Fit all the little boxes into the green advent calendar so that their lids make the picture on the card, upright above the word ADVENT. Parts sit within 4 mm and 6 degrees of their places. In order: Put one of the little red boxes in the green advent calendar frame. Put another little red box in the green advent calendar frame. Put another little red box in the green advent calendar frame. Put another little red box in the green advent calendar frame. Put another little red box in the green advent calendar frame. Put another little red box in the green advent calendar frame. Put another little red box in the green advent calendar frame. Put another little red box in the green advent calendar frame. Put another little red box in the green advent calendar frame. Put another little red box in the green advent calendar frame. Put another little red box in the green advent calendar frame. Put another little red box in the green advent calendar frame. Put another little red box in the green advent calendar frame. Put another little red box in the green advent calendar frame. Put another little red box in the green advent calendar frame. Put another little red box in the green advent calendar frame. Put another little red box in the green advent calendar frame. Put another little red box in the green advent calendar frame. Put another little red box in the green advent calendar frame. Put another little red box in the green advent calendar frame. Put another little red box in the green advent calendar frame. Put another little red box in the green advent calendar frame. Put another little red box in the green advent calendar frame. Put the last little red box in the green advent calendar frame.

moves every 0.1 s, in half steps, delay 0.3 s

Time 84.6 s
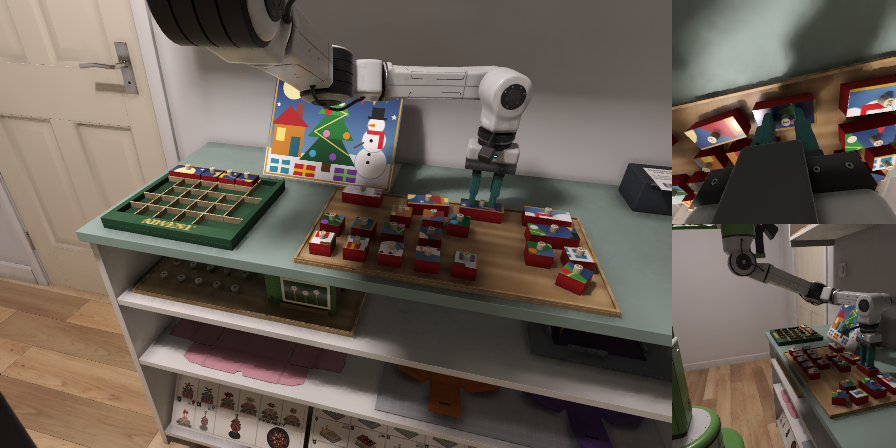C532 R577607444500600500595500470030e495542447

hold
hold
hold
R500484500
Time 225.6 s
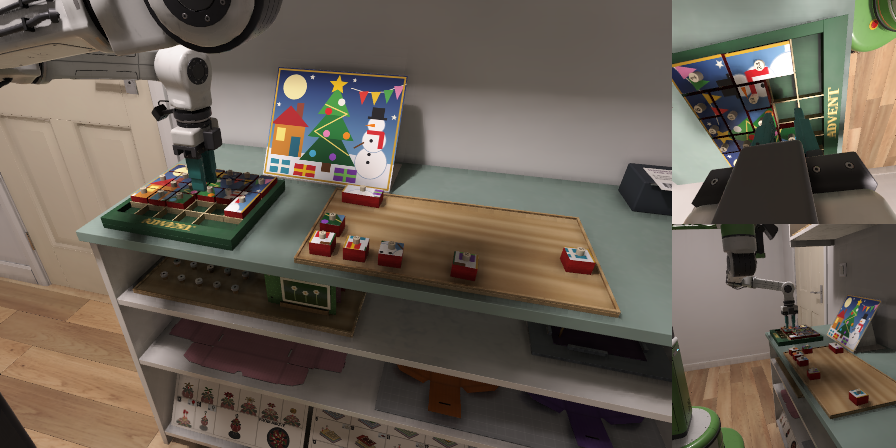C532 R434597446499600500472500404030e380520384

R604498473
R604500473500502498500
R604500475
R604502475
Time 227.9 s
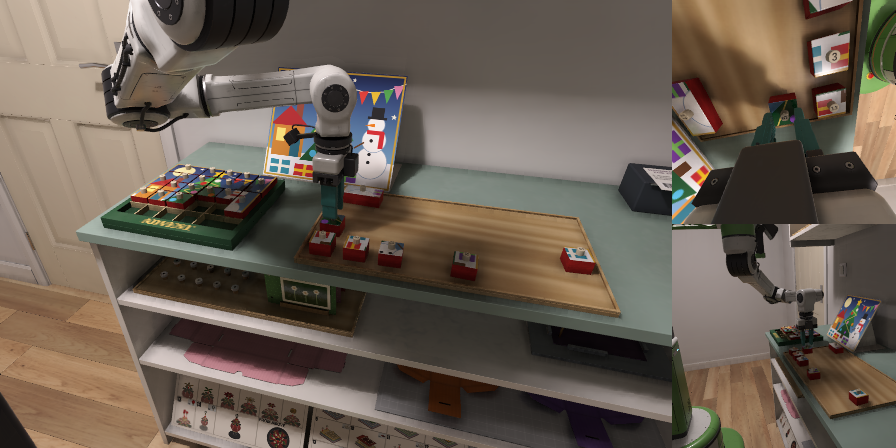C532 R498605430500600500470500404030e415546428

hold
hold
hold
hold
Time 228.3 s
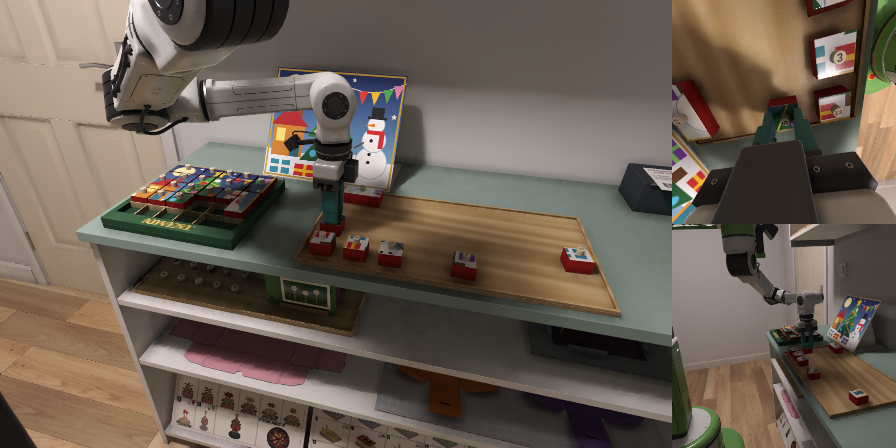C532 R498607430500600500470500404024e415547427

hold
hold
R498484500
R498466500
R500452498
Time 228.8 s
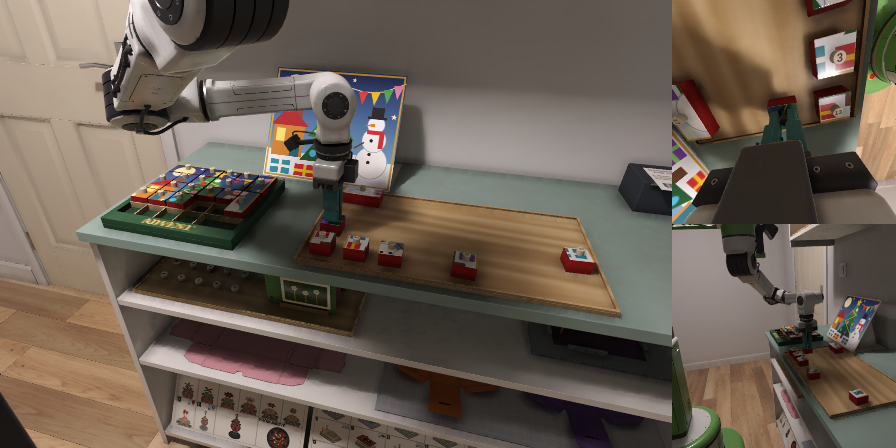C532 R498607430500600500470500404012e415547427

R498446500
R485450504
R469462508
R446474513
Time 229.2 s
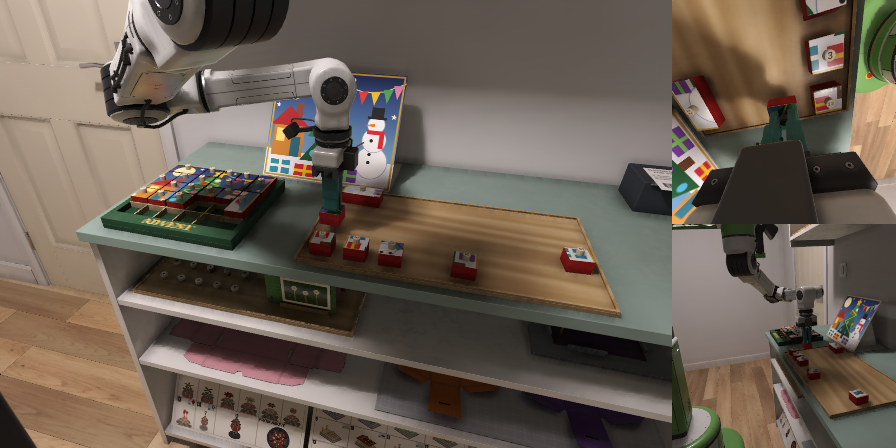C532 R497599430500600500471500404012e415545429

R425486516
R409494520
R400498523
R396498523500498500500
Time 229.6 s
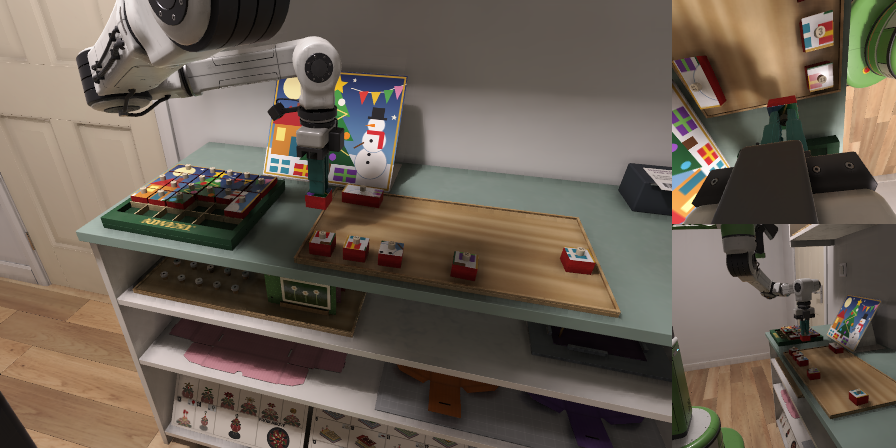C532 R489592432500600500470500404012e408539427

R396500523
R396500525
R396500525
R396500525
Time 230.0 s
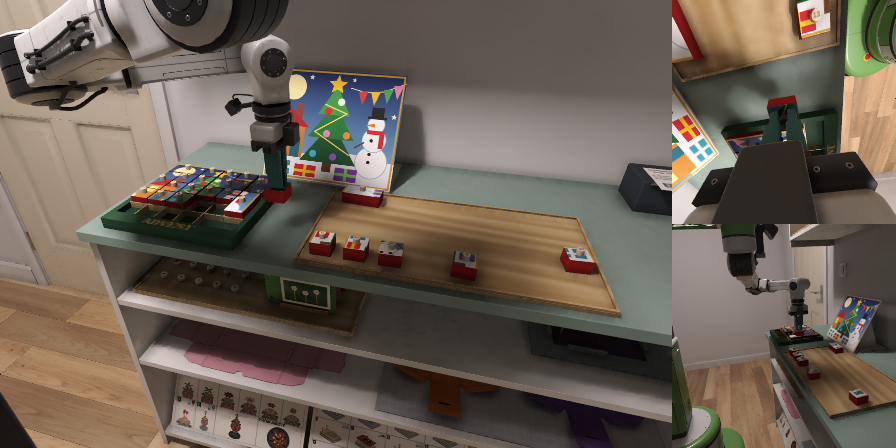C532 R468591437500600500471500404012e392531409

R398504523500498502500
R404506522
R415508519e487480458
R433510515
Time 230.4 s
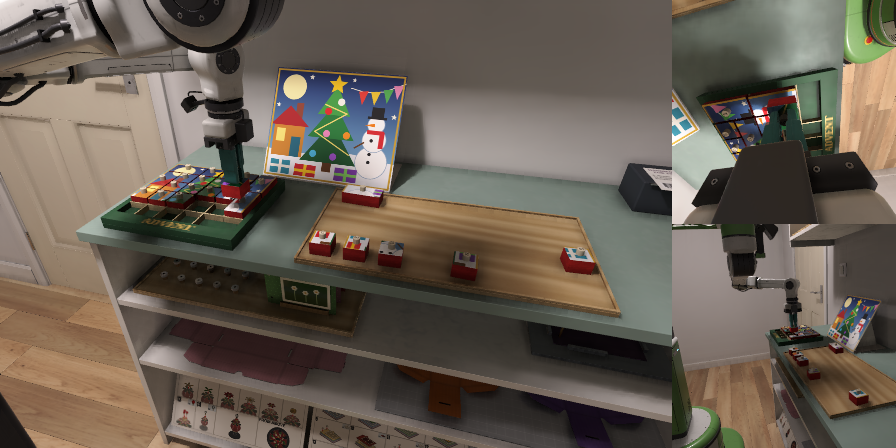C532 R445592442500600500471500404012e383525391

R452510512
R473508506
R485506504
hold
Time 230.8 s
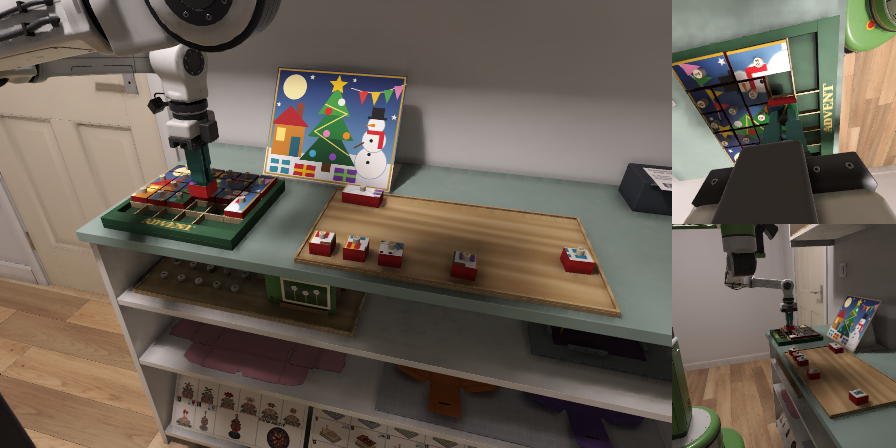C532 R429594446500600500472500404012e380521382

hold
R500500500
hold
hold
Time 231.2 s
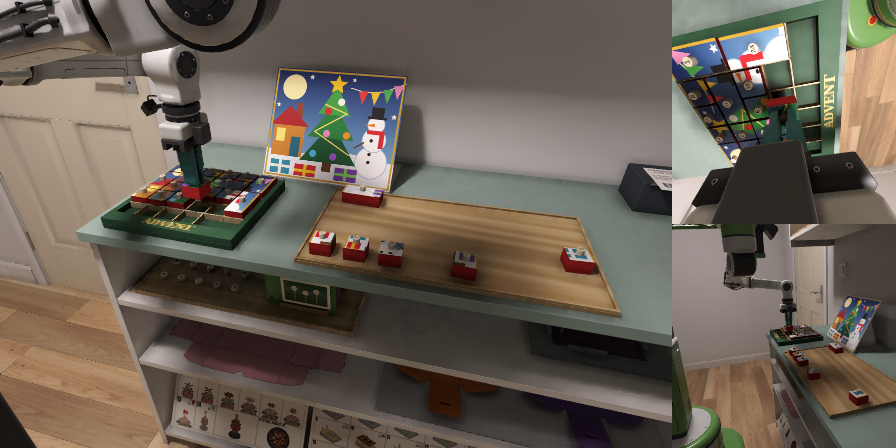C532 R426595447500600500472500404012e379521380

hold
R500510500
R502520500500498500500
R502526500
R500526500
R500524500
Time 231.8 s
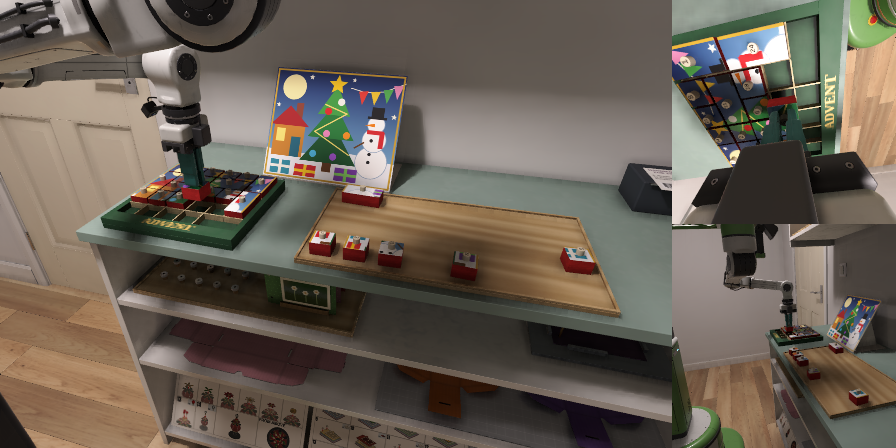C532 R426597447500600500472500404012e380522380

R500522500
R500520498
R500516498
R500512500
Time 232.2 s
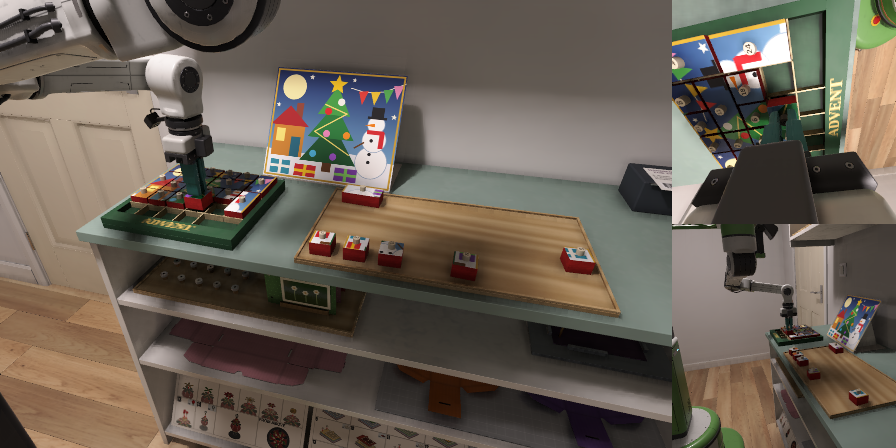C532 R426602447500600500473500404012e380525381

R500508500
R500504500
hold
hold
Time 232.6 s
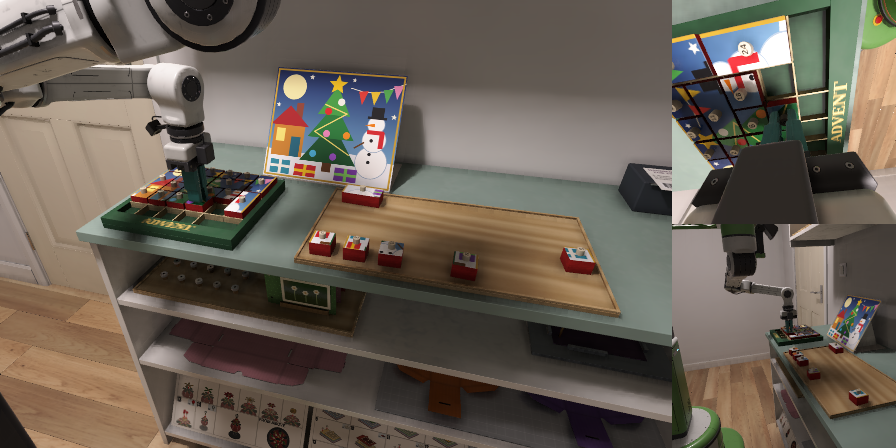C532 R426605447500600500473500404012e381527380

R500500500500500500510
R500500500500500500507
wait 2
R500496500500502500512
R500484500500506500500
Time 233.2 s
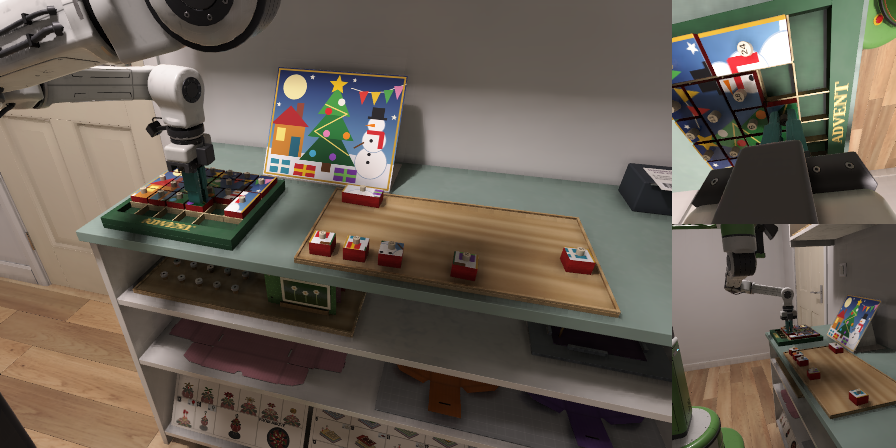C532 R426606447500600500473500404015e381528380

R502472498500512500500
R515466494500522500500
R532468486500530498500
R551476479500534500500
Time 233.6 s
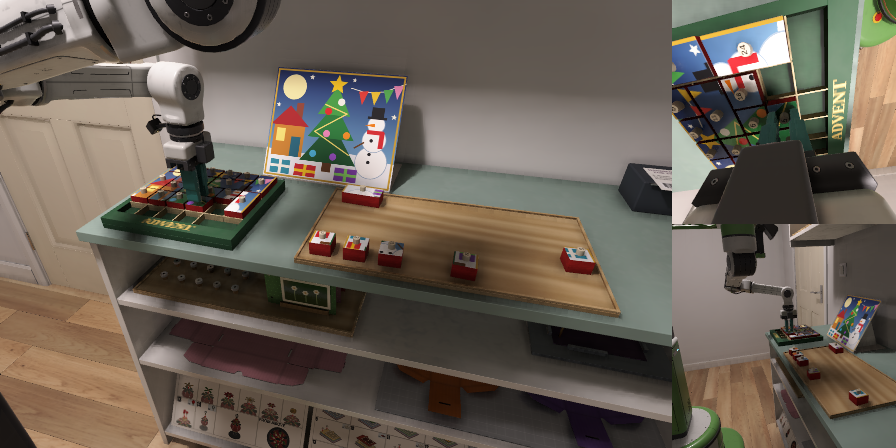C532 R426604447500600500470500405019e381527381

R568484471500534500500
R586492463500534500500
R594496458500534500500e512504550
R598500459498534500500
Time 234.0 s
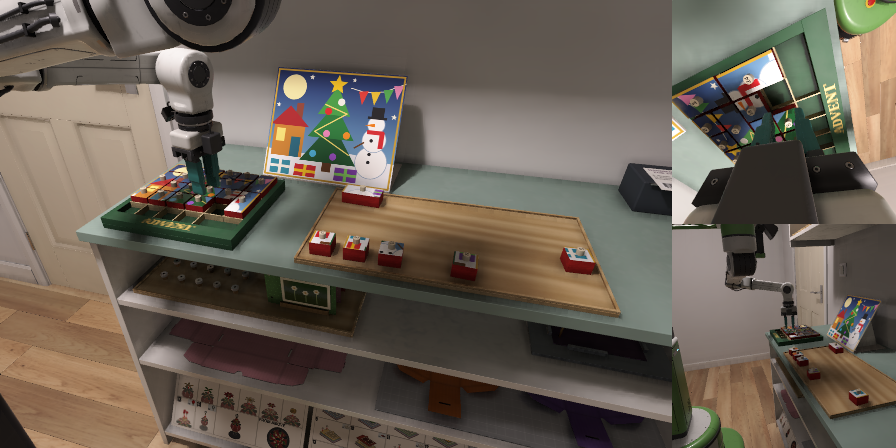C532 R434598444500600500450500414031e380523382

R598500459498534500500
R598498459500534498500
R596500458500534498500
R596500458498534500500
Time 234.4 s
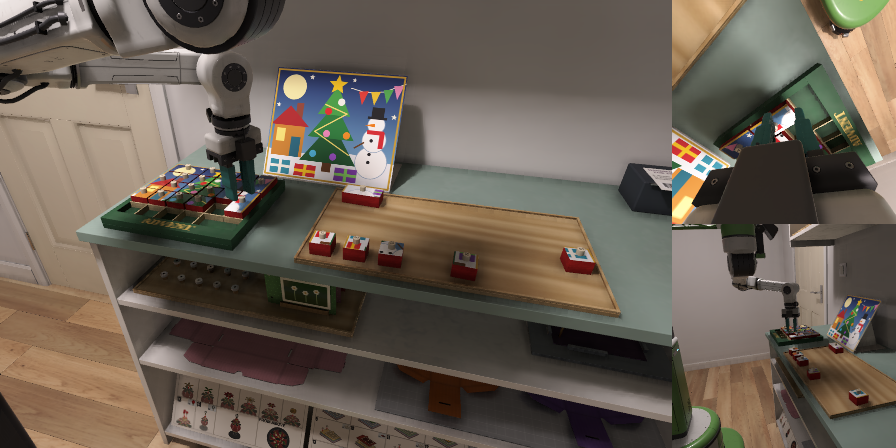C532 R454597435500600500429499429031e383524393

R598500459500534500500
R598498459500534500500
R596498458500534500500
R598500459500536500500
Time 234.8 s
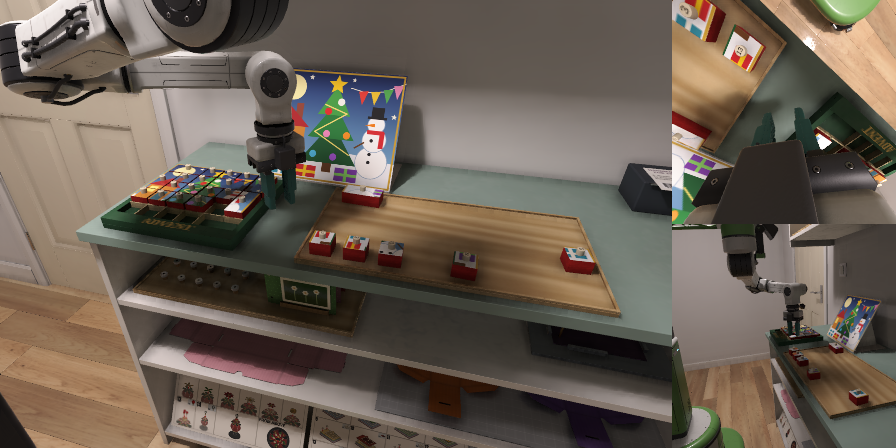C532 R475597426500600500414500449031e392529410

R598500459500534500500
R598502459500534500500e622544569
R596504458500534498500
R588510461500534500500
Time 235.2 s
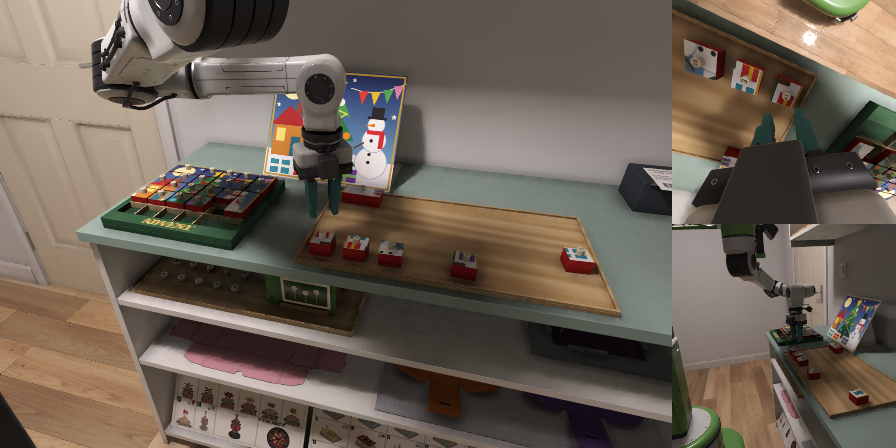C532 R496597417500600500404500473031e412537431

R579512466500534500500
R562512472498534500500
R545512480498534498500
R528510490500528498500
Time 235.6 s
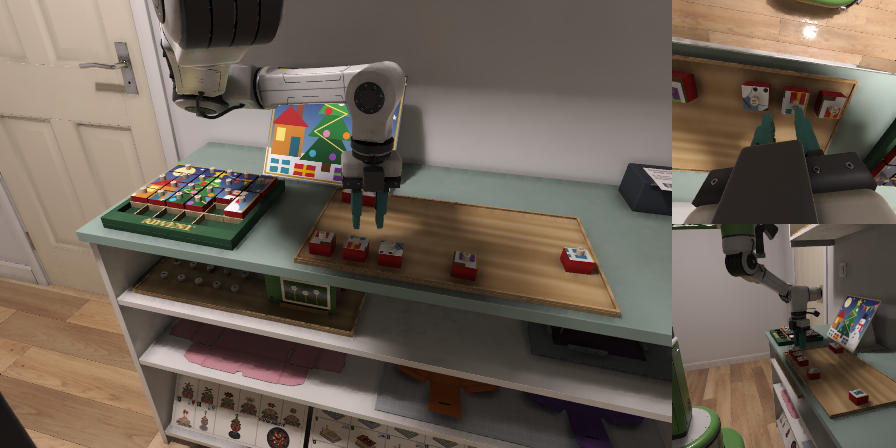C532 R515599408499600500400499498031e438545444

R515508496500520498500
R506504497500510500500
hold
hold
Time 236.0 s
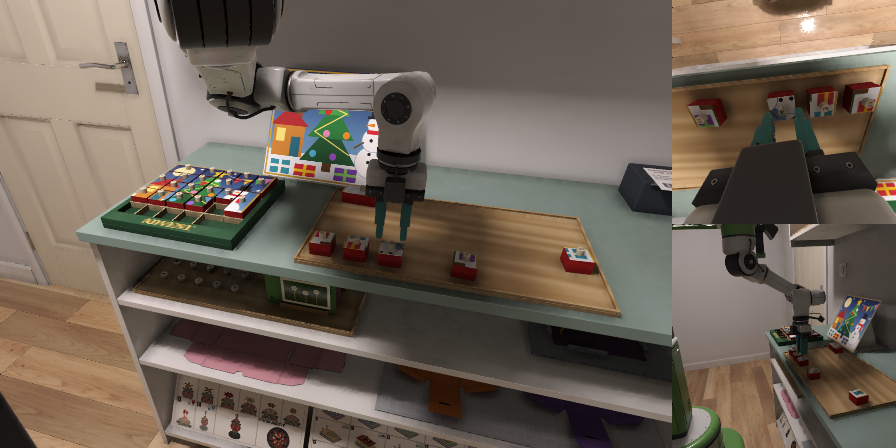C532 R524601405500600500402500521031e453546447

hold
hold
R500514500
R500528500
R500526500
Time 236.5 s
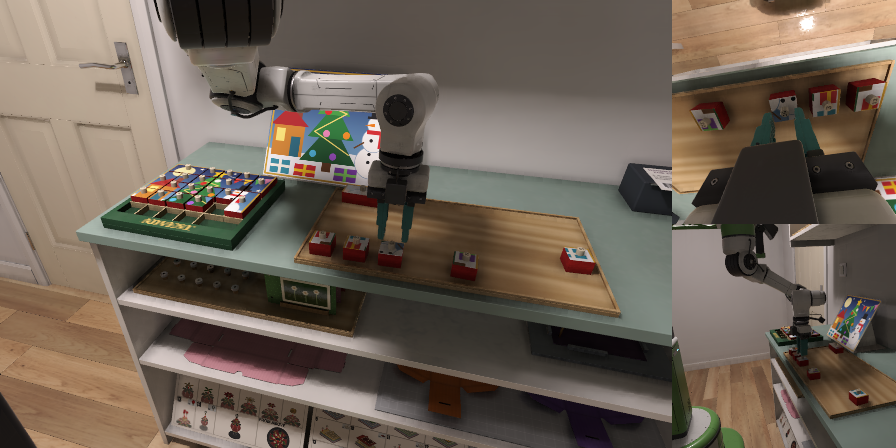C532 R525602404500600500403500523031e454545448

R500514500500500498470
R500506500
R500504500
R500502500
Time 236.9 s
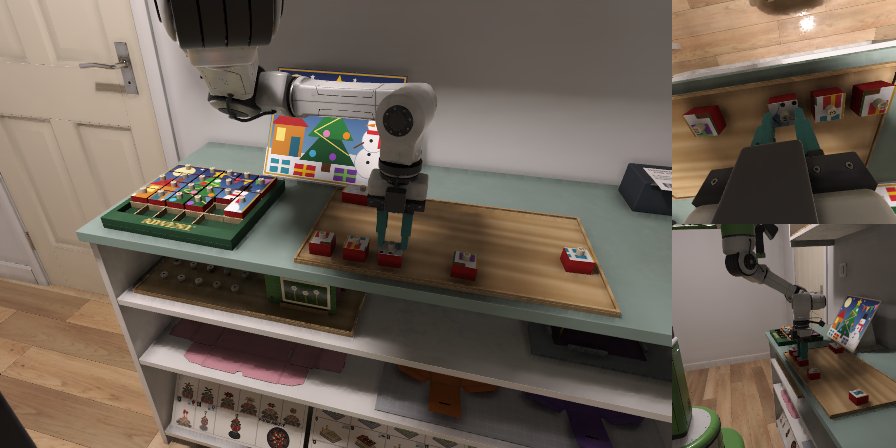C532 R525606404500600500403500523031e454547447

hold
hold
hold
hold
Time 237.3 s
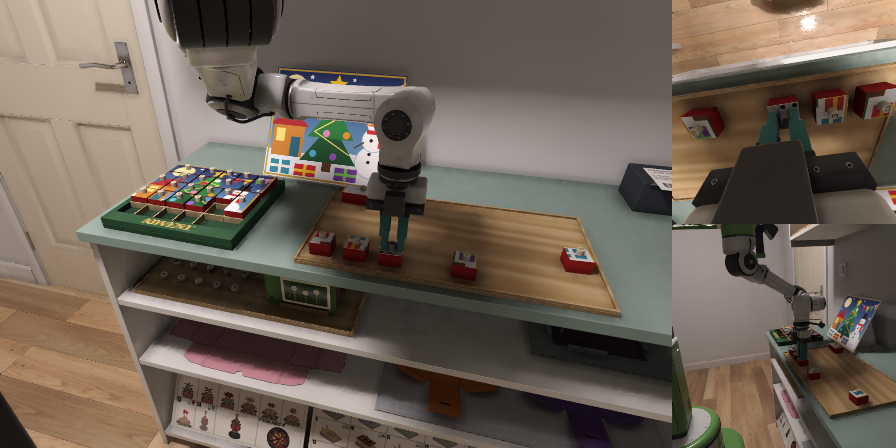C532 R525607404500600500403500523014e453547446

hold
R500482500
R500464500500498500500
R500452500500494502500
R498448500500486502500
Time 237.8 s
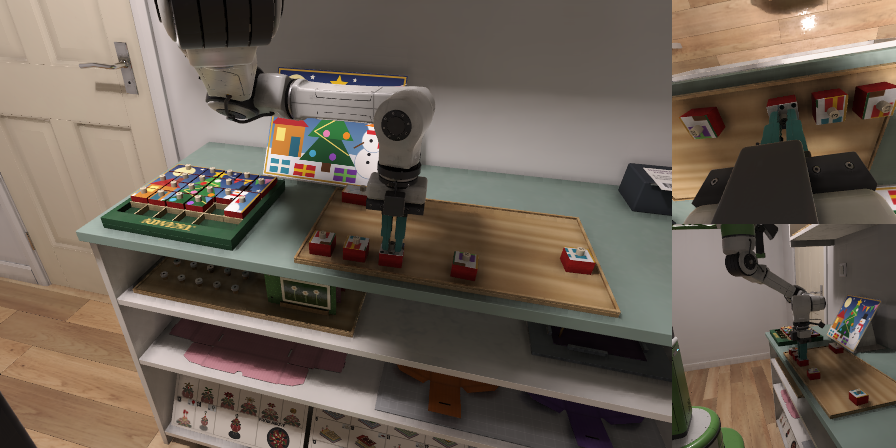C532 R524607404500600500403500523012e453547446

R485452506500476500500e491476509
R470460512500468500500e468462512
R449474521500464500500e434466499
R430486529500462500500
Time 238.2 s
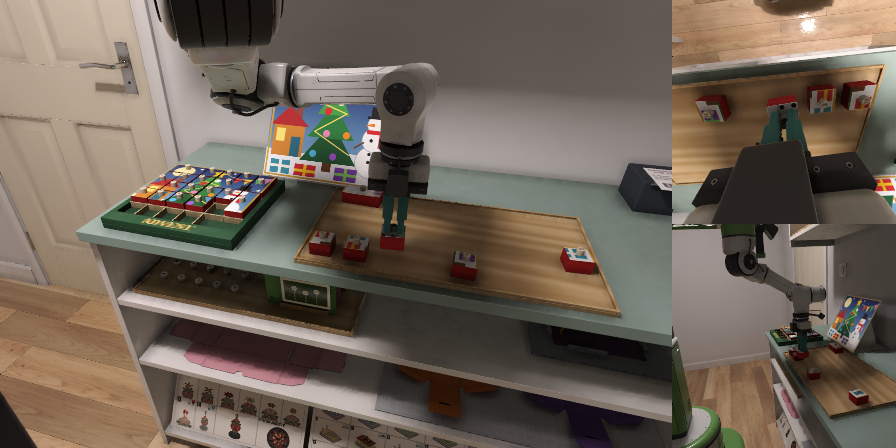C532 R524597405500600500401500516012e454545448

R414494537500462500500
R408498542500462502500
R403498544500464502500
R402498541500464500500
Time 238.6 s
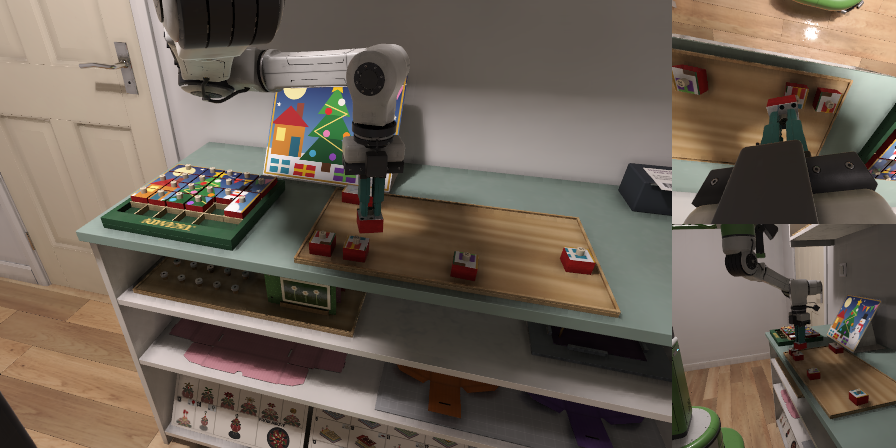C532 R512592410501600500401501489012e441538447

R402500541500462500500
R404500542500462502500
R403500544500462502500
R404500542500464500500
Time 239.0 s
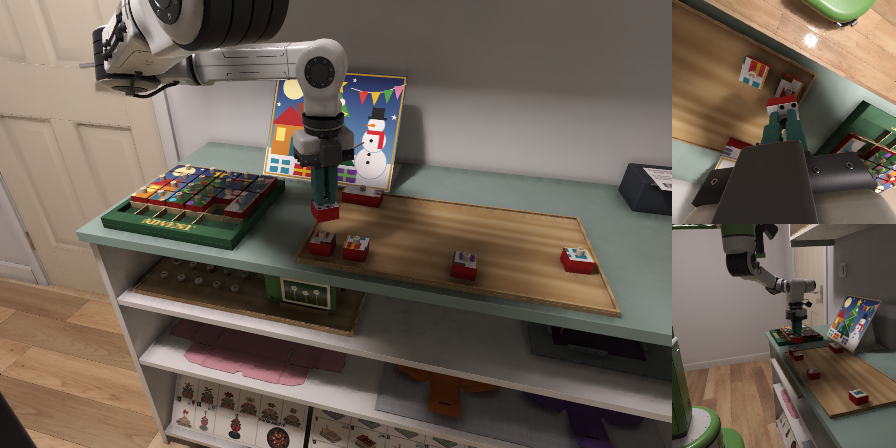C532 R491591419500600500408500462012e412533433

R404500542500464500500
R403500544502462500500e449494398
R403500544502462500500e460502404
R404504542500464502500e468498419
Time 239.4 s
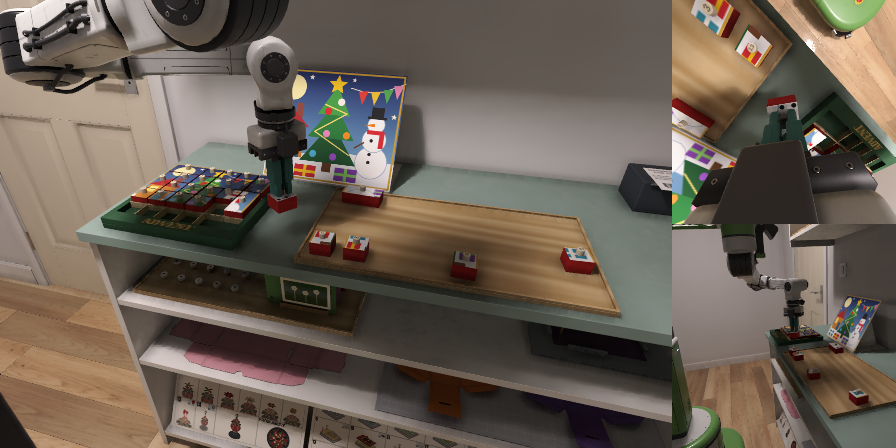C532 R470592428500600499422500438012e392525413

R410506539500464502500e480492439
R421508534500462500500
R438510526502462500500
R457510521502464502500
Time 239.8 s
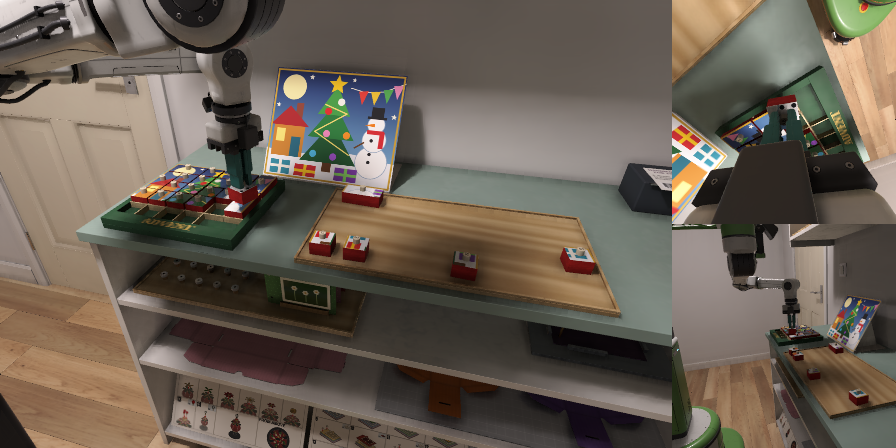C532 R450592438500600499442500419012e383524393

R474508513500472502500
R485506506500478500500
hold
R500502502
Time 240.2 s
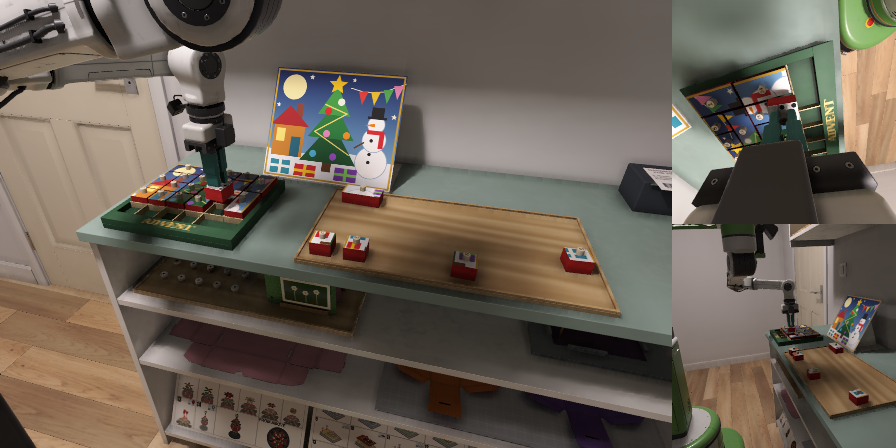C532 R438594443500600500465500406012e381524384

R500500502500500500500
R500500500
hold
hold
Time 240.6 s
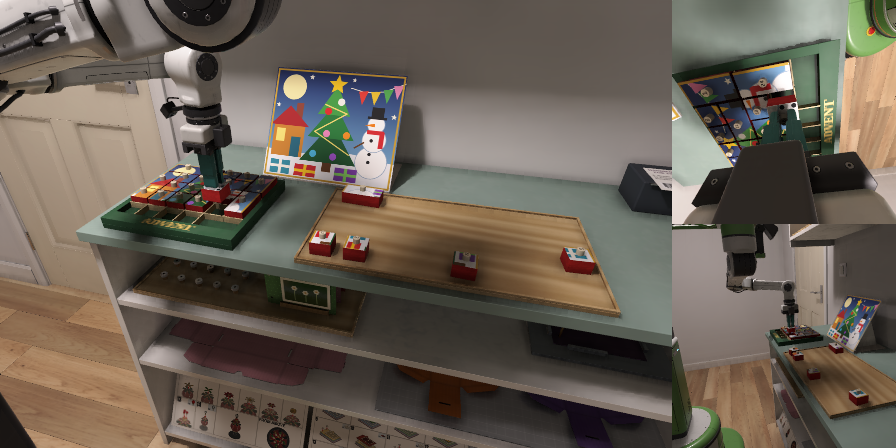C532 R437595444500600500472500404012e381526383

R500510500
R500520500
R500526500
R498526500
R498524500
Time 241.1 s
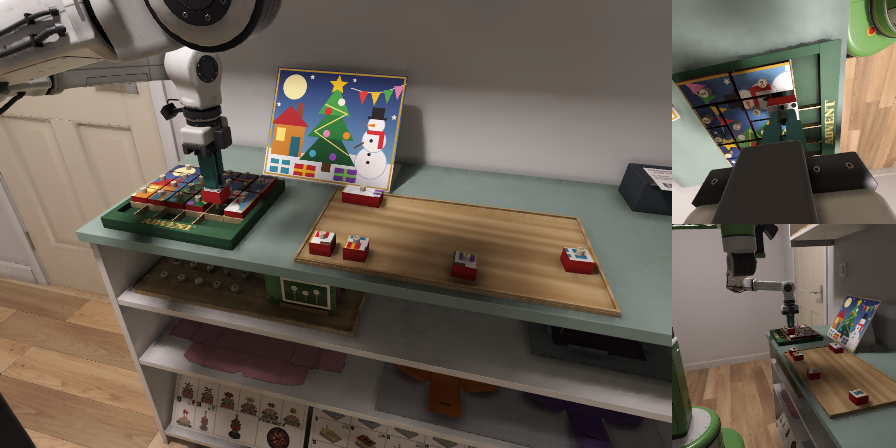C532 R437597444500600500472500404012e381526383

R500522500
R502520500
R500518500
R500512500
